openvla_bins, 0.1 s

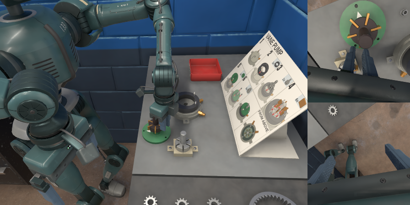R -158 147 440, 6 75 66, -37 63 -69, 110. L 40 82 771, 5 76 65, 56 -56 61, 16. Base. Camera 636, -6 -75 -66

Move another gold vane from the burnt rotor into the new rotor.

128 128 128 128 128 128 255 127 130 131 128 128 128 37 128 128 128
